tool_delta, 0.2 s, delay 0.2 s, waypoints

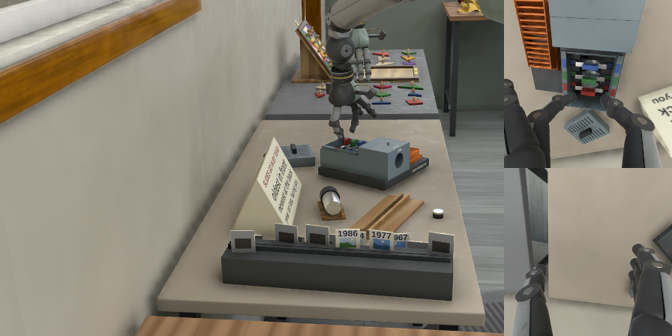R 307 506 2257, 0 100 0, 8 0 -100, 126, tips 0 -75 145, 23 74 147, 0 74 147, -23 74 147. L 227 576 1866, 8 99 10, -67 12 -74, 36, tips 0 28 145, 23 -103 128, 0 -26 146, -23 -103 129. Base. Camera 702, -2 34 94, 100 6 0

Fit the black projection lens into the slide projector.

R500501500500500500500 L519540484497501518524t500511500i500501501m500488500r500500499 B500500500
